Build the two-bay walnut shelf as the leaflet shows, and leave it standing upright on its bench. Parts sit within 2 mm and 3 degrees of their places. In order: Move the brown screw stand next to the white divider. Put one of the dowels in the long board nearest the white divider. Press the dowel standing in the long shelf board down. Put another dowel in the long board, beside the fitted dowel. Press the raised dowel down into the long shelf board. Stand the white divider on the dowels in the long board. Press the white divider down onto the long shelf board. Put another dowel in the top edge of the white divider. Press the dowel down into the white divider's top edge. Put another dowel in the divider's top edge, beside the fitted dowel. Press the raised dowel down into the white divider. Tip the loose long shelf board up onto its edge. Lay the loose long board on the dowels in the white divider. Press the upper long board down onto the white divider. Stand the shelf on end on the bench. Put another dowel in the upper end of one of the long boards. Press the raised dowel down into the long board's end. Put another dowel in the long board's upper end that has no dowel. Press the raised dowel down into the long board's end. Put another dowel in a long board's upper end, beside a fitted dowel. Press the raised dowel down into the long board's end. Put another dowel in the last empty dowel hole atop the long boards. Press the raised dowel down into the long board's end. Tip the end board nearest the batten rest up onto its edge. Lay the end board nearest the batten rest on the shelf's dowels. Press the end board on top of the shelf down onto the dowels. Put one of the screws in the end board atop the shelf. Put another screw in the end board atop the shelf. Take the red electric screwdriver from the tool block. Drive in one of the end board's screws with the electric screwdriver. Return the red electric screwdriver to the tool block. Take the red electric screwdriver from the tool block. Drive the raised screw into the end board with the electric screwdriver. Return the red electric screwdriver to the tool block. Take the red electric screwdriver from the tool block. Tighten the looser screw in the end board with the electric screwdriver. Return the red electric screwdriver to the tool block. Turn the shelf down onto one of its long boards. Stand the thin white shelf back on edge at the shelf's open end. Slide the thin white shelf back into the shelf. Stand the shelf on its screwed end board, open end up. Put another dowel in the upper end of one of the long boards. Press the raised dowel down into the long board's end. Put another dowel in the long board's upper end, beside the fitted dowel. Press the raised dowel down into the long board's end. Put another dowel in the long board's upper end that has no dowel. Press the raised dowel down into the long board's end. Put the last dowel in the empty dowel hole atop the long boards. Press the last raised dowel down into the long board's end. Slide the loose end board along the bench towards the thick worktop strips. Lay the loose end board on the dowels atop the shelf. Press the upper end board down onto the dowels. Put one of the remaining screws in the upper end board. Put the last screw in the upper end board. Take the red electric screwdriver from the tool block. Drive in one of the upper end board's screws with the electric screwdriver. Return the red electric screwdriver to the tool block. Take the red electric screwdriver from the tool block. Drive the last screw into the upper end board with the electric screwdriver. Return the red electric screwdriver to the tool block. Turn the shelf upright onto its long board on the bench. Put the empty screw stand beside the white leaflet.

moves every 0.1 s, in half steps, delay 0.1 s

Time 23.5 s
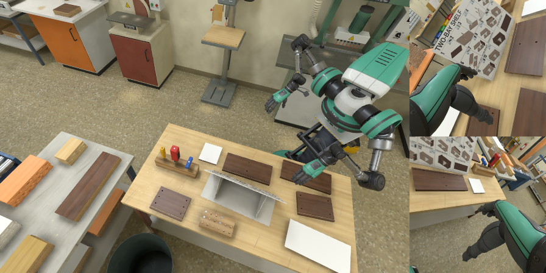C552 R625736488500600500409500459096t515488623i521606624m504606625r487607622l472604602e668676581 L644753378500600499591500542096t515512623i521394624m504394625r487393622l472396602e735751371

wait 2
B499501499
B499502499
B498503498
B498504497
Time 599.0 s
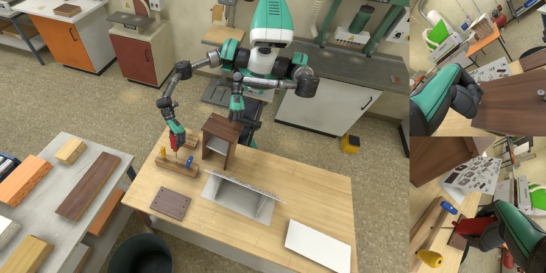C552 R471724415476589462588503452037t516520625i521572626m504572626r487568622l473568609e475690523 L542706435497595469507531595000t521456580i518455623m506456575r490460566l478461560e625658449

R509386507500506498500t498513497e499454492 L480516530
R515384506500506500500e501454492 L497504508
R516384504500506502500e505456491
R516386504500506500500e508452483 L504500499
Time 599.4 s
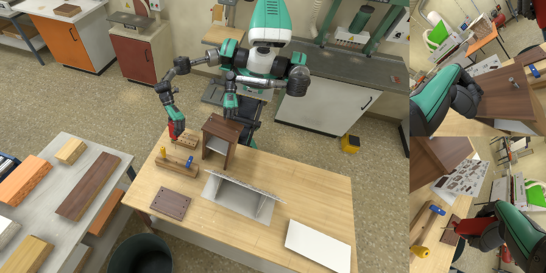C552 R471701417475590463585502448038t516519624i521572626m504572626r487568622l473568609e476681521 L538709440498595469507531595000t521456580i518455623m506456575r490460566l478461560e621658451

R511386508500506500500
R511388510500506500500
R517386512500508500500
R526392518500508498500
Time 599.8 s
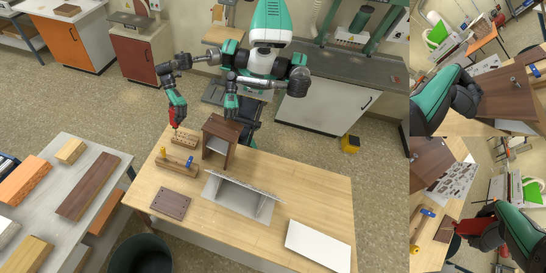C552 R474677418474590464583502444038t516519624i521572626m504572626r487568622l473568609e479670517 L538709440498595469507531595000t521456580i518455623m506456575r490460566l478461560e621659450

R545402526500510500500
R563418539500512500500
R580448551500514500500e486486532
R587476558500514498500e481494540
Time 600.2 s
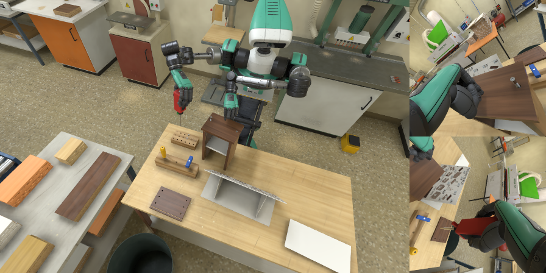C552 R485658425472590467578501437038t516519624i521572626m504572626r487568622l473568609e479664520 L539710440498595469507531595000t521456580i518455623m506456575r490460566l478461560e621659450

R593492561500514498500e480502542
R595500561500514498500e486504532
R597498559500514498500t498514497r500499500e491498525
R593504557503514496500e496494518
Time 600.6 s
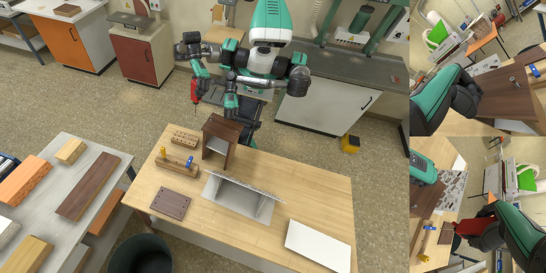C552 R504656437469590469571500429038t516519624i521572626m504572626r487568622l473568609e476664527 L538709440498595469507531595000t521456580i518455623m506456575r490460566l478461560e621659450

R579510547502512498500
R558522536502510498500
R530536520
R509542507
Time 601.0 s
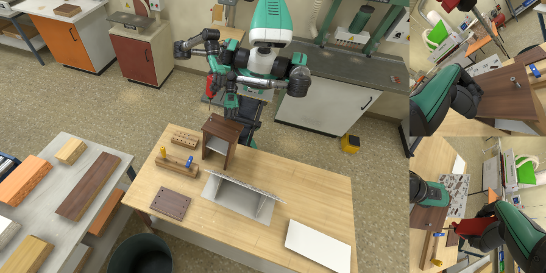C552 R519660446467590473565500424037t515520624i521572626m504572626r487568622l473568609e475665530 L539709440498595469507531595000t521456580i518455623m506456575r490460566l478461560e621659450

R500528502
R500508500
hold
hold
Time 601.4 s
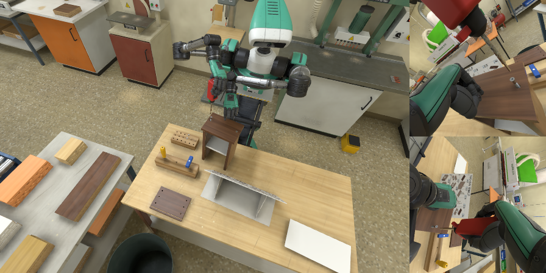C552 R519665447468591473565500424037t515520624i521572626m504572626r487568622l473568609e474666531 L538710440498595469507531595000t521456580i518455623m506456575r490460566l478461560e621659450

hold
hold
L499516496
L499532492
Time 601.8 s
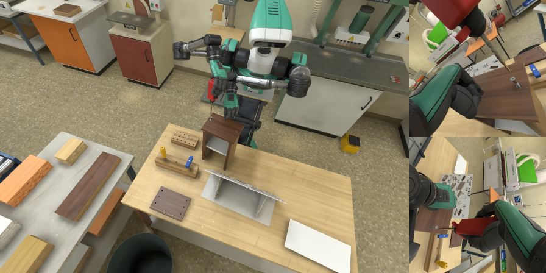C552 R519665447468591473565500424037t515520624i521572626m504572626r487568622l473568609e474666531 L538710440498595469507531595000t521456580i518455623m506456575r490460566l478461560e621659450

L499534492
L501528494
L501524496
L500524498
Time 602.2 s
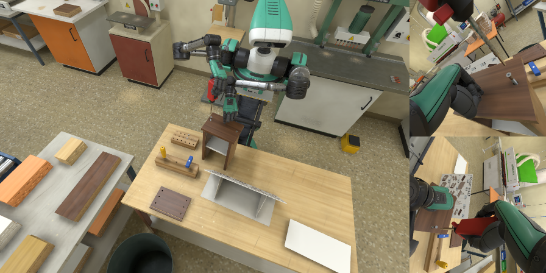C552 R519665446468591473565500424037t515520624i521572626m504572626r487568622l473568609e474666531 L538717438498595469507531595000t521456580i518455623m506456575r490460566l478461560e620662450

L500528498i500499500
L499534496
L499536496504502497500i500499501
Li500498501
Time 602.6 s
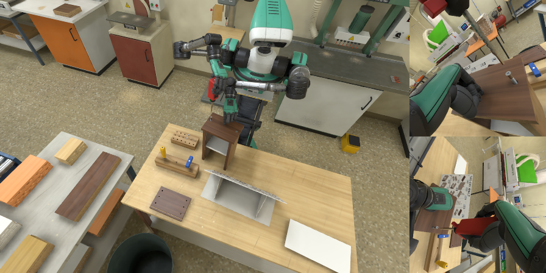C552 R520665448467591473565500424037t515520624i521572626m504572626r487568622l473568609e474666531 L538717438496594467506533594000t521456580i518455623m506456575r490460566l478461560e620662450

Li500497501
Li499495501
R495502493
R495514491500500498500 Li499497501
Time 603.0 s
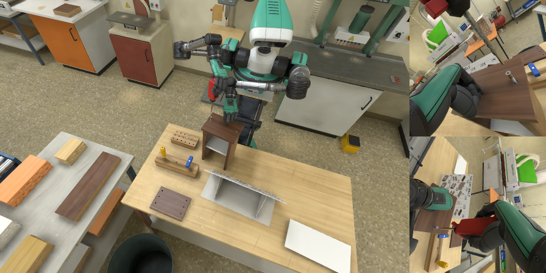C552 R520665448467591473565500424037t515520624i521572626m504572626r487568622l473568609e474667531 L538717439496594467507533594000t521456580i518454624m506456575r490460566l478461560e620662450

R496526487
R494528485502500498500 Li499496501
R494522487502500498500
R494516487
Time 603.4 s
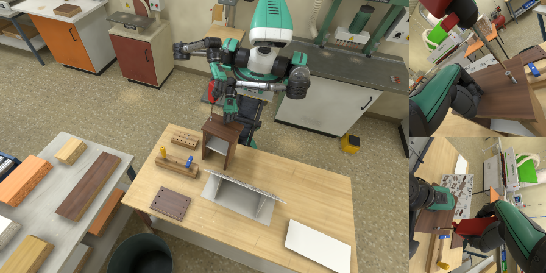C552 R520670446468591473565500424037t515520624i521572626m504572626r487568622l473568609e473669532 L538717439496594467507533594000t521456580i518454624m506456575r490460566l478461560e620662450

R494514487
R493512489
R495510491
hold
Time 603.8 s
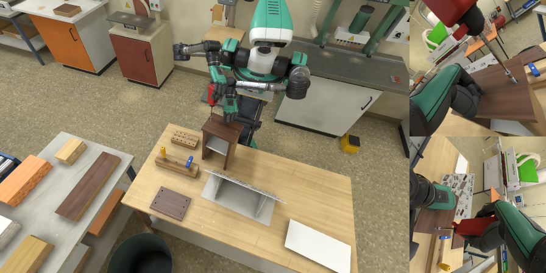C552 R519672446469591473565500424037t514520624i521572626m504572626r487569622l473568609e473670532 L538717439496594467507533594000t521456580i518454624m506456575r490460566l478461560e620662450

R495508493502500498500
Li499495501
Rt502514497i499493498m501495498
hold
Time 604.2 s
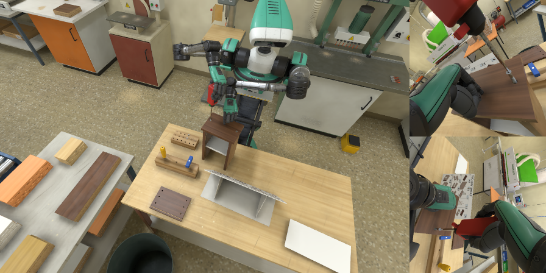C552 R519672446469591473565499424038t513519624i521572626m504572626r487569622l473568609e473670532 L538717439496594467507533594000t521456580i518454624m506456575r490460566l478461560e620662450

Li499495501
R495506491
R495500491 Li499494501
R497492492t501515498r501498500
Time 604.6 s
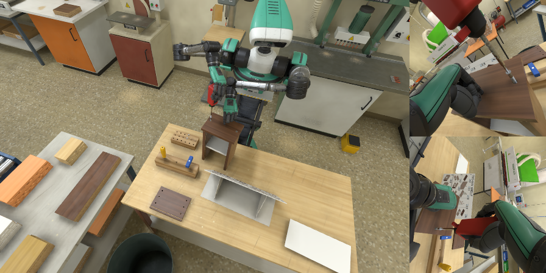C552 R519673446469591474565500424037t515519624i520572625m504572625r487569622l473568609e473670532 L538717439496594467507533594000t521456580i518454624m506456575r490460566l478461560e620662450

R497480494i500492499 Li499493502
R495468493
R495468493t500515497r500497499 Li499492502
R497480492 L499536492i499491502
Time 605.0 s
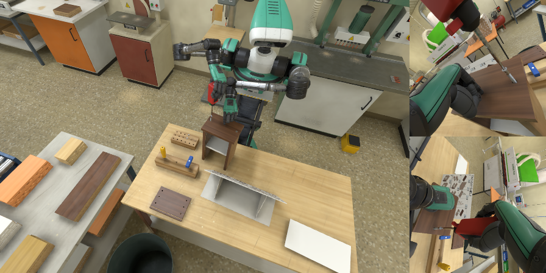C552 R519668446469591474565500424037t516520624i521572626m505572625r488568622l473568609e474668530 L538717439496594467507533594000t521456580i517454624m506456575r490460566l478461560e620662450

hold
Li498490502
hold
Li498489502
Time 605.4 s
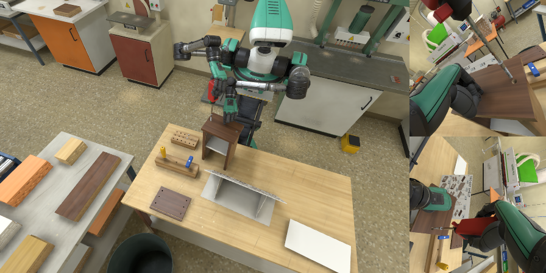C552 R519666446469591474565500424037t516520624i521572626m505572625r487568622l473568609e474667530 L538717439496594467507533594000t521456580i517453624m506456575r490460566l478461560e620662450

Li498488502
R493502489
R492504487 Li498487503
R492504485 Li498487503
R494504485e500496502 Li498486503
Re499494504 Li498486503
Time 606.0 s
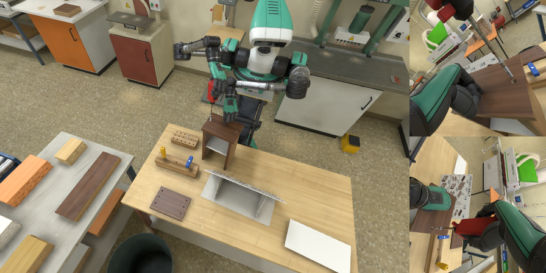C552 R519667445469591474565500424037t516520624i521572626m505572625r487568622l473568609e474667529 L538717439496594467507533594000t521456580i517452624m506456575r490460566l478461560e620662450

hold
hold
R497502496
R498502502
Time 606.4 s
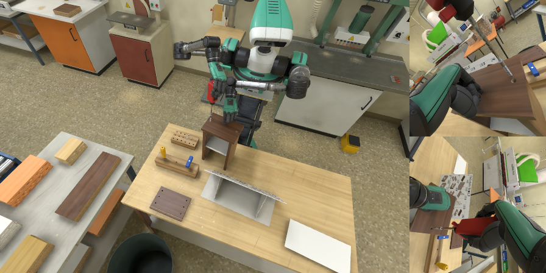C552 R519667445469591474565500424037t516520624i521572626m505572625r487568622l473568609e474667530 L538717439496594467507533594000t521456580i517451625m506456575r490460566l478461560e620662450

R499502504
R498502502
R498502498
R497502494
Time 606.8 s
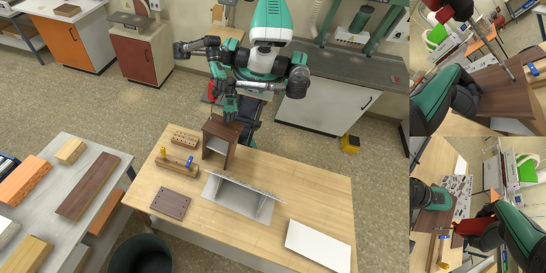C552 R519667447469591473565500424037t516520624i521572626m505572625r487568622l473568609e473667531 L538717439496594467507533594000t521456580i517451625m506456575r490460566l478461560e620662450

hold
hold
R495506489
R495512489
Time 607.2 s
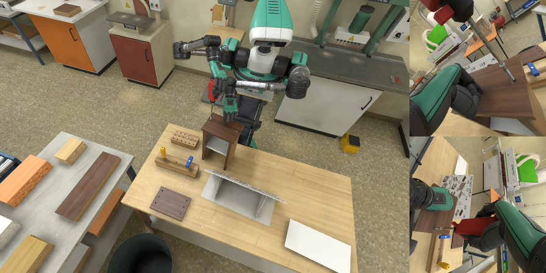C552 R519667447469591474565500424037t516520624i521572626m505572625r487568622l473568609e473667531 L538717439496594467507533594000t521456580i517451625m506456575r490460566l478461560e620662450

R495516489
R495516489
R495516489
R495518489
